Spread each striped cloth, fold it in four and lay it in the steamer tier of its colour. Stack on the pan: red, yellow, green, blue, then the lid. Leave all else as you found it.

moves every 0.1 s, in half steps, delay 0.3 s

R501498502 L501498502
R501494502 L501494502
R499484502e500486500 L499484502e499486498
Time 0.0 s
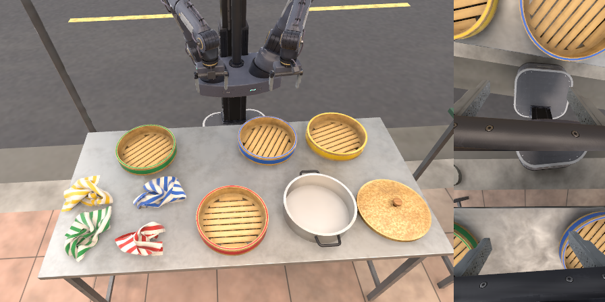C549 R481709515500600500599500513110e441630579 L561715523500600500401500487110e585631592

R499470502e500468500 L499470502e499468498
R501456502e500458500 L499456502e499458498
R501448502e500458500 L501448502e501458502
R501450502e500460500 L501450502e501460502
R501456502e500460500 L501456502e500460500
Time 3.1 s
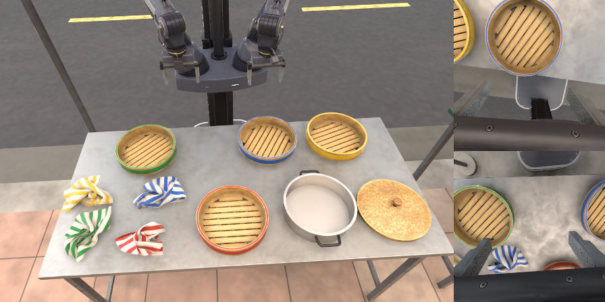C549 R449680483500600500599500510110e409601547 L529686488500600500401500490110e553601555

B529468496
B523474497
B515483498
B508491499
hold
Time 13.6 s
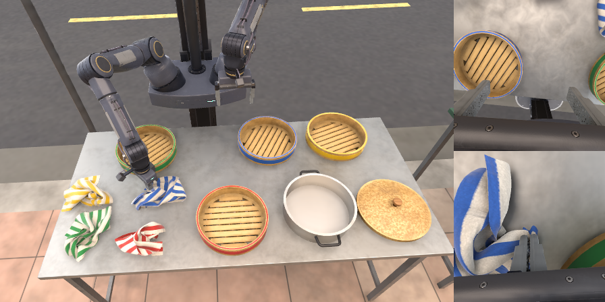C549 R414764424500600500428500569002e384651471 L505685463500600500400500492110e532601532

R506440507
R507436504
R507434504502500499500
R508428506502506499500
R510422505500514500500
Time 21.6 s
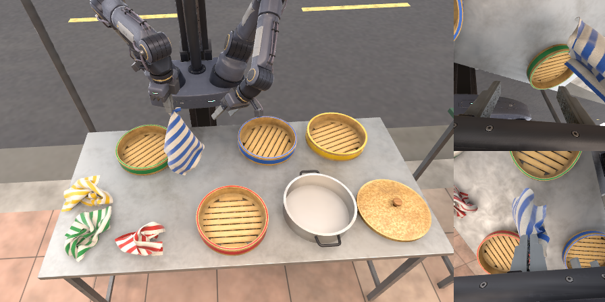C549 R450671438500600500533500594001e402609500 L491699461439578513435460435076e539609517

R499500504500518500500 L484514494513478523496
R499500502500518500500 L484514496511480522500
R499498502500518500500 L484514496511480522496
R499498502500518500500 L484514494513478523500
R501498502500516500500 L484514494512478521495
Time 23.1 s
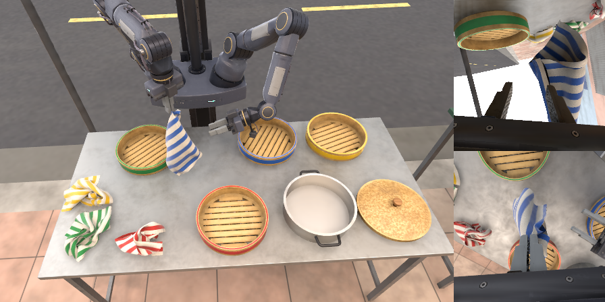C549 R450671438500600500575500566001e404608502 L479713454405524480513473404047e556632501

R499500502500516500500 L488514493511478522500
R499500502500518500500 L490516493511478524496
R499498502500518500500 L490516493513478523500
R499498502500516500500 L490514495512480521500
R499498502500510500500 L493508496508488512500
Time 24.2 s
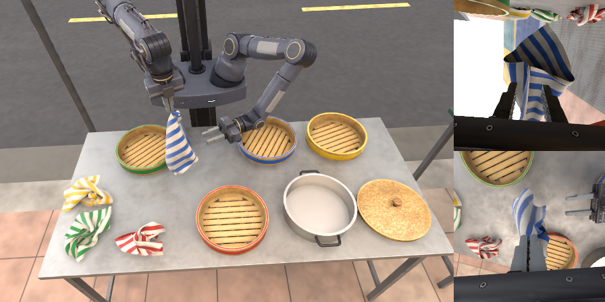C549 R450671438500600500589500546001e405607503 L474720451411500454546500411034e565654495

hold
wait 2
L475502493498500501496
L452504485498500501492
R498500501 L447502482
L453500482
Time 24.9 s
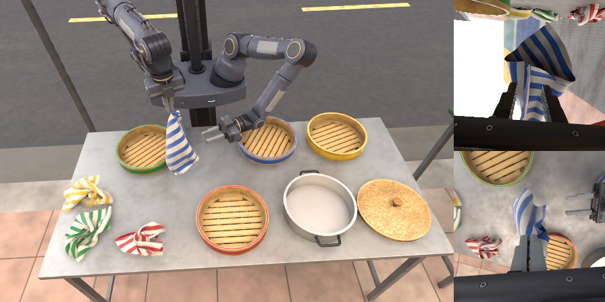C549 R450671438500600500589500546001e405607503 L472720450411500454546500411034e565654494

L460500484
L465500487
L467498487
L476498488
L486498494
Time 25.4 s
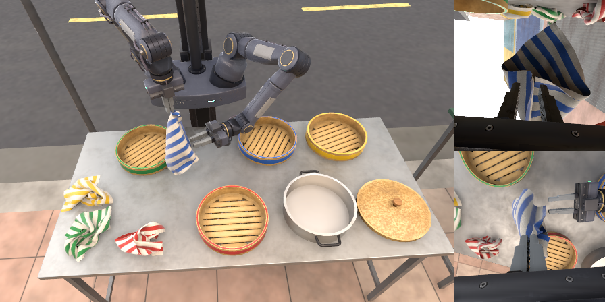C549 R450671438500600500589500546001e405607503 L460720445411500454546500411026e558659487

hold
hold
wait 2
L499500502500500500474
hold
hold
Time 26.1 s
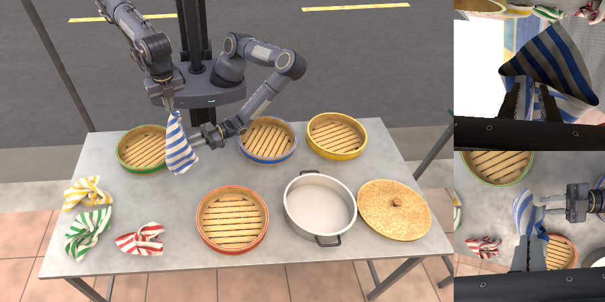C549 R450671438500600500589500546001e405607503 L456720443411500454546500411026e556660485

L501498502
hold
hold
hold
hold
hold
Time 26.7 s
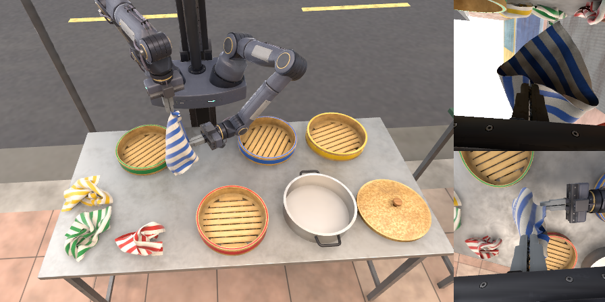C549 R450671438500600500589500546001e405607503 L456720443411500454546500411002e556660485

hold
R500502513504514499500 L516498512504502491500
R498508523507528496500e490500501 L532496524505504482500
R498510528508532493500 L537494529506504477500
R497508526508530493500 L535494527506506477500
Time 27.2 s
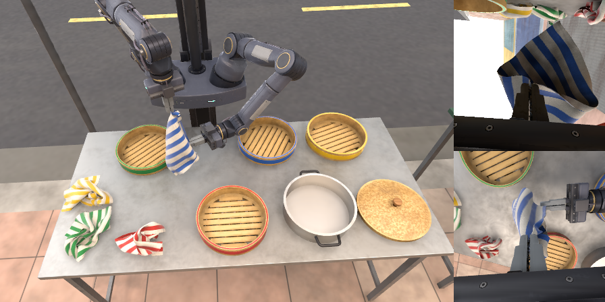C549 R450671438501600501591499542001e405607503 L458720444411503455545500411002e556657486

R500508527509530495500 L535492527507506479500
R500510527509530495500 L533492528507506479500
R499510525509532495500 L533490526506506477500
R499508525509532495500 L531490527506506477500
R499510525509530495500 L529490527507506479500
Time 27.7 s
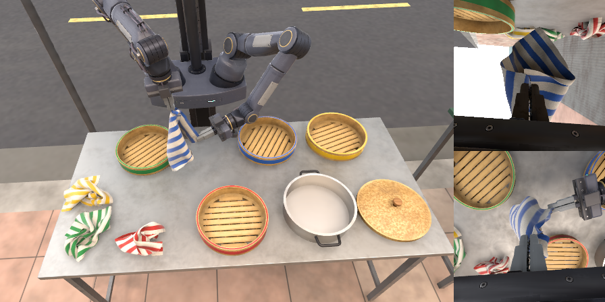C549 R450674445507599508599492513001e402606505 L468719452412524460540496409002e558639496

R499510525509530495500 L531488527507506479500
R497508526509532495500 L528486525507506479500
R498508528507532494500 L528486525506506477500
R499510525507530494500 L526484526506506477500
R499510525509530495500 L526482526505506480500
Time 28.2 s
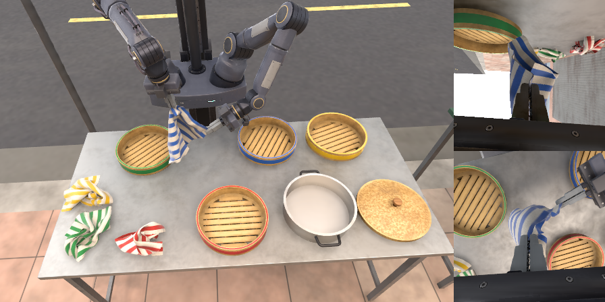C549 R450677452515598514598488482001e399604509 L477716458417544466535494406002e554623508

R499510525509532495500 L526484524507506479500
R499510525509532495500 L524484524507506479500
R497508526509530495500 L522482525506506477500
R500508527509530495500 L522480527506506477500
R500510527509530495500 L522480525507506479500
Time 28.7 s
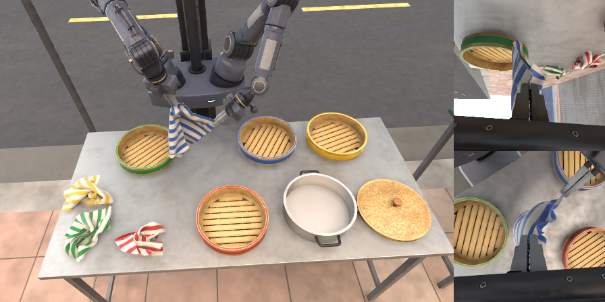C549 R450680458523596516589486456001e397603513 L484712464425560473529493405002e548613518

R500510527509532495500 L522480525507506479500
R499510525508532493500 L522478525506506477500
R499508525507532494500 L520476525506506477500
R499508525507530496500 L517476522507506479500
R500510527509530495500 L515478523507506479500
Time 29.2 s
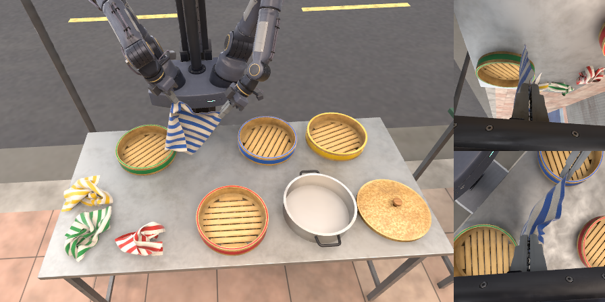C549 R450683465533593516569487429001e393601520 L491706471439577481522493403002e540603534

R499510525509530495500 L515476523506506477500
R499510525509530495500 L515474523506504477500
R500510527509532495500 L513474523507504479500
R500510527509532495500 L514474525508506479500
R499508525509530495500 L511474524508506479500
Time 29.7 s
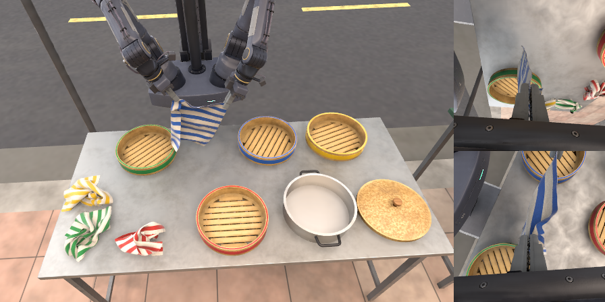C549 R450686472541590512545491411001e389600526 L495699477455589488516495401002e538600544

R499508525509530495500 L511472522506506477500
R499510525507532496500 L509470522506506477500
R499508525507530496500 L508470521507506479500
R499504517505518496500 L504482513
L502494506501500496500
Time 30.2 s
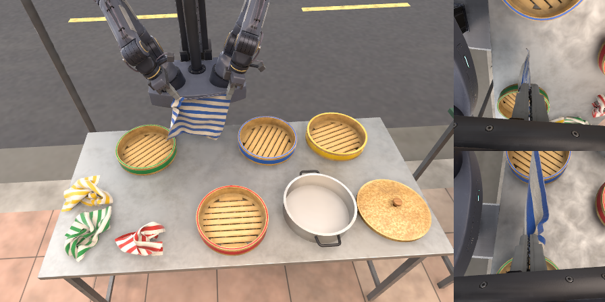C549 R450689478547588507519498402001e387599532 L498693482472596495511498401002e538599550

L501500502499500498500
hold
hold
hold
hold
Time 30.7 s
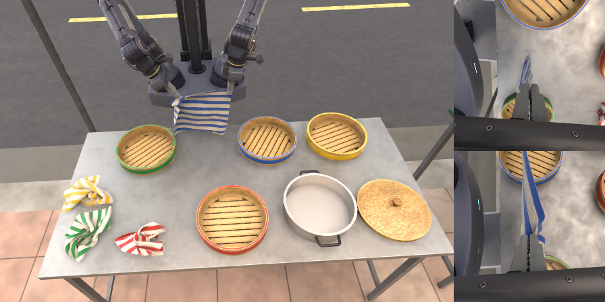C549 R449690480550587504508500400001e385599536 L499690484480598498509500400002e538599551

hold
hold
hold
hold
hold
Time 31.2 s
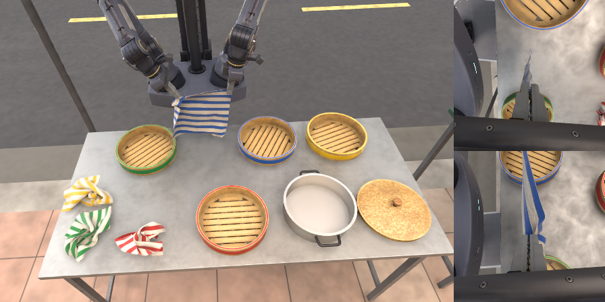C549 R449690480550587504508500400001e385599536 L499690484480598498509500400002e538599551

hold
hold
hold
hold
hold
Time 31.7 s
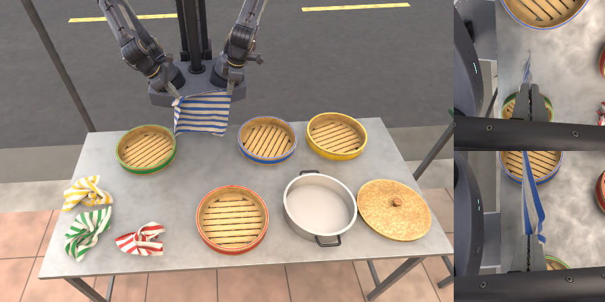C549 R449690480550587504508500400001e385599536 L499690484480598498509500400002e538599551

hold
hold
hold
hold
hold
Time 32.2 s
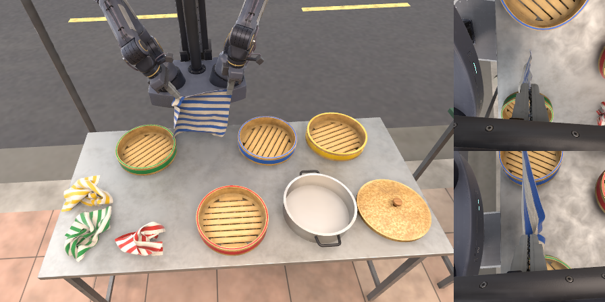C549 R449690480550587504508500400001e385599536 L499690484480598498509500400002e538599551

hold
hold
hold
hold
hold
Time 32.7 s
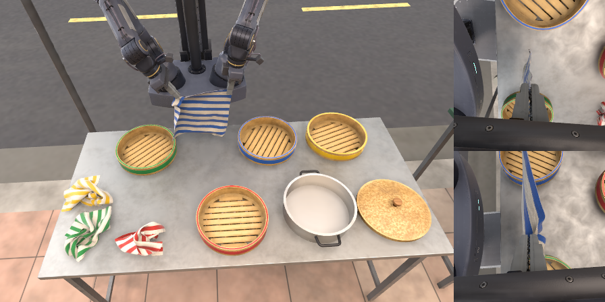C549 R449690480550587504508500400001e385599536 L499690484480598498509500400002e538599551

hold
hold
hold
hold
hold
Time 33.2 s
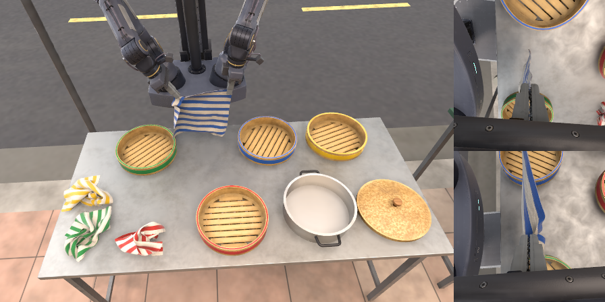C549 R449690480550587504508500400001e385599536 L499690484480598498509500400002e538599551

hold
hold
hold
hold
hold
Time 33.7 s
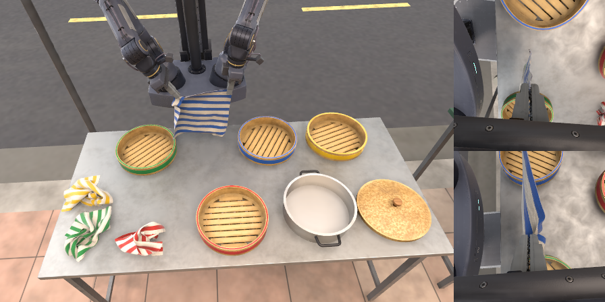C549 R449690480550587504508500400001e385599536 L499690484480598498509500400002e538599551

hold
R503504474501502502500 L501500475
R505508444502506506500 L503502447500502500500
R506510434502506506500 L506506434
R506510434500506506500 L506506434
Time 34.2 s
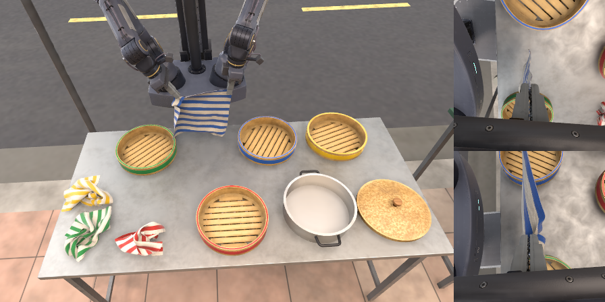C549 R450690478549587504508500400001e386599534 L499690482480598498509500400002e537599549

R504510436500506506500 L506504436
R506508436502506506500 L504504436
R506508436502506506500 L504504436
R504508436500506506500 L505504438501500502500
R505508438500504506500 L505504438
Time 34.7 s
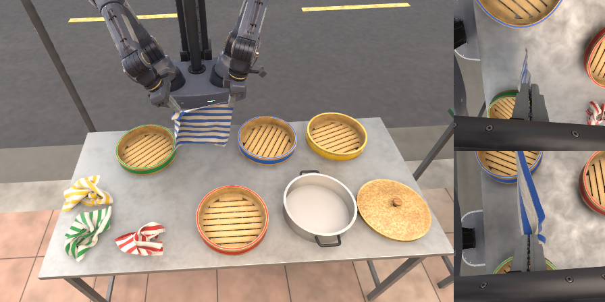C549 R451693459544590503502503400001e394601518 L501692464480598499508500400002e533601533

R507508438502504506500 L504504436498502501500
R506508436502506506500 L504502436
R506508436502506506500 L506502436
R504508436500506506500 L506504436
R504508436500506506500 L504504436
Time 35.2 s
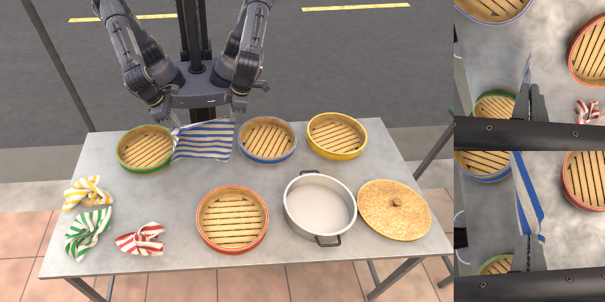C549 R453696441539592503497505400001e402607504 L502693445479598499507500400002e529605517

R505508438502506506500 L505504438
R506508442501504504500 L504504443
R504504463499502502500 L502502464
hold
L499496504
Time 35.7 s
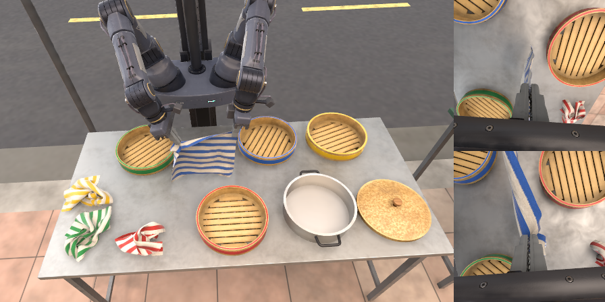C549 R455698423534594503492506400001e410615491 L504694428479598499508500400002e526614503

hold
L500500500
R500500500
hold
hold
